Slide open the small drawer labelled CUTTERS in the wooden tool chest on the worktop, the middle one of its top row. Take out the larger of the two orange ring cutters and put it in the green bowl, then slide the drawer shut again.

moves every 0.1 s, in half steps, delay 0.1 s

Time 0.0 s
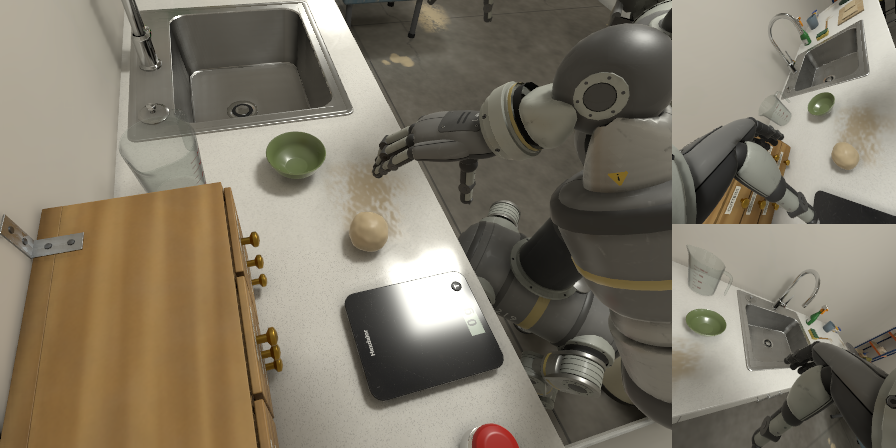C556 R559579415500600500413500550081t513490603i518589604m503590605r489590602l476588586e613539477 L533583322500600500587500450080t513510603i518411604m503411605r489410602l476412586e592594270

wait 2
Li501500500r500509501l500502501
Lm501500500r500536496l502520506
Li502500500m502500500r502554473l505545497
L500500500r502544457l506551473
Lr502520462l504533460
hold
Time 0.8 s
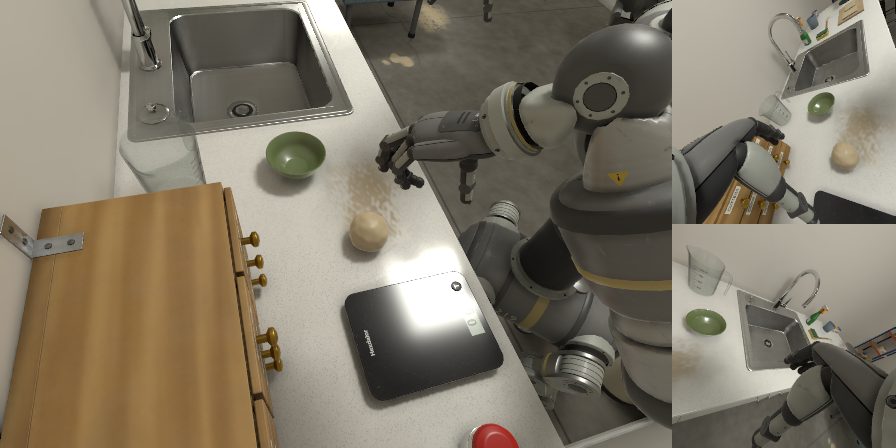C556 R559579415500600500413500550081t513490603i518589604m503590605r489590602l476588586e613539477 L533583322500600500587500450080t513510603i520411604m505411605r491464578l481457583e592594270

Ll500500488
Li500501501r500499496l500499496
L498502499500496500500t500497501i500506501m500504500
L495504494502488501500t500493501i500510501m500507500
L490506490502476501500t500490501i500511500m500510500r500500499
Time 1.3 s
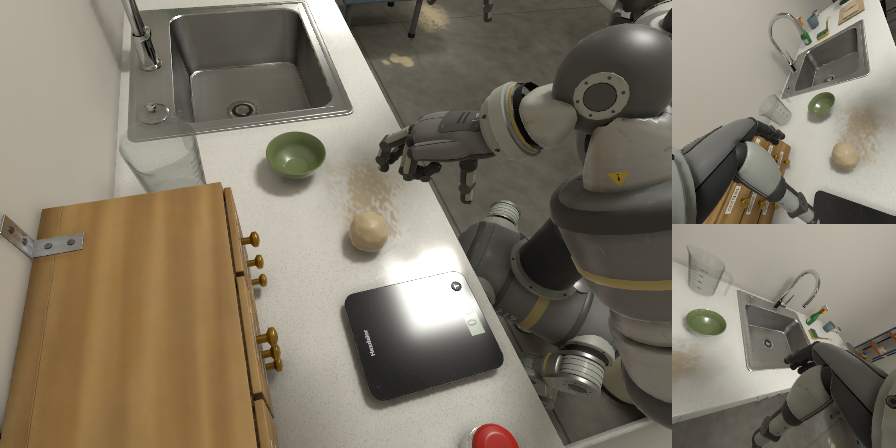C556 R559579415500600500413500550081t513490603i518589604m503590605r489590602l476588586e613539477 L533583322500600500587500451080t513510603i520414605m505411605r491466556l482467551e592594270

L488508486503468500500t500489500m500511500
L486510485504464501500t500489500i500506499m500511500
L485510484504462501500t500489500i500507500m500511500
L485510484503462502500t500489500i500510500m500511500
L484510485503462502500t500495500i500505500m500505500
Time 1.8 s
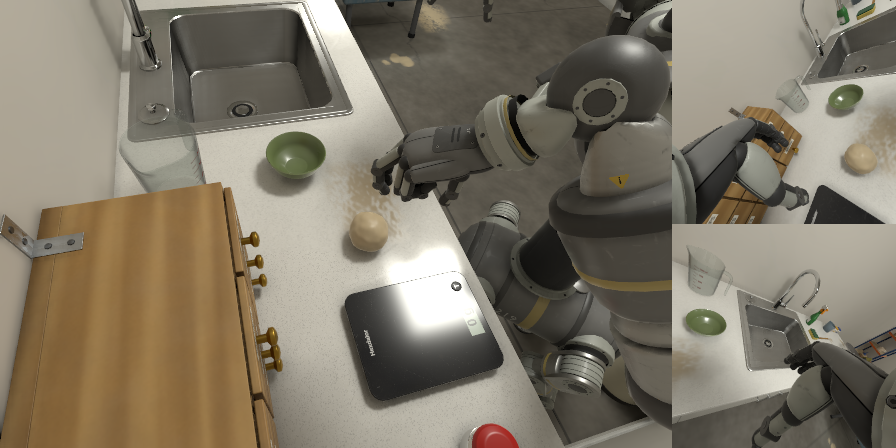C556 R559579415500600500413500550081t513490603i518589604m503590605r489590602l476588586e613539477 L530586319499600503597502478053t513494605i520428605m505428605r492466556l482467550e594595270

L485510484505462504500t500496500i500505500m500505500
L485510484505462504500t500499500i500501500m500501500
L483512482505462504500t501488498i500507499m500507498r500500499l500500499e508494496
L483512482505462504500t500499500i500501500m500501500r500500499
L485510484506462505500t500495500i500503500m500503500
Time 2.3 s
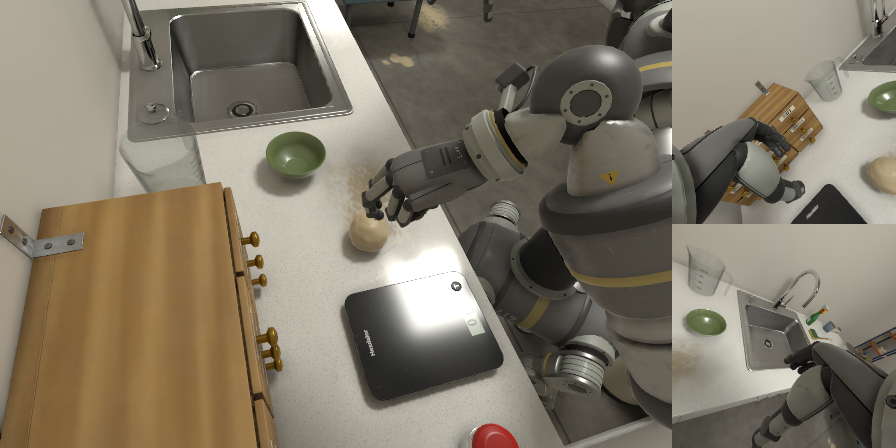C556 R559579415500600500413500550081t513490603i518589604m503590605r489590602l476588586e613539477 L525588314495600506599505513037t513485604i520436605m505436605r492466555l482467550e595594269

L485510484506462505500t499504501i500498501m500498501r500500501
L483512482506464505500i500499500r500500501
L483512482507464508500l500500501
L484512481507462508500
L484512481507462508500
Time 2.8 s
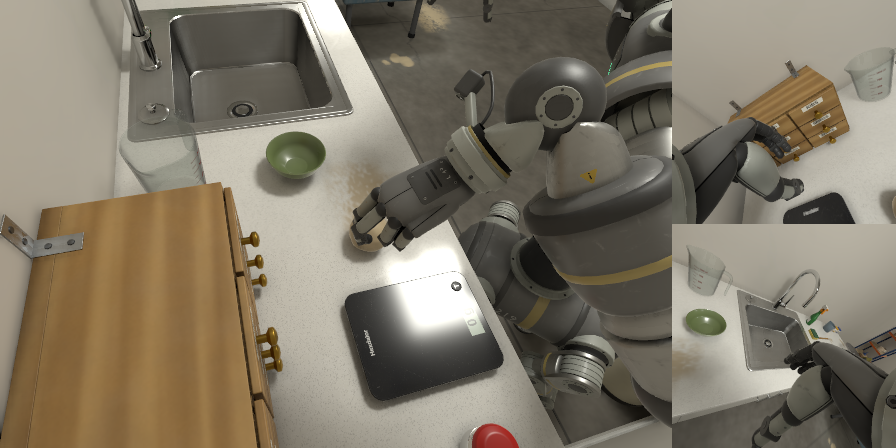C556 R559580415500600500413500550081t513490603i518589604m503590605r489590602l476588586e613539477 L521591310487599509589507546036t513485605i520437605m505436605r492466556l482467550e594594269

L483512482507464510500
L483514482507464510500
L483514480507464510500
L482512481507466510500
L482512481508466513500e497494500
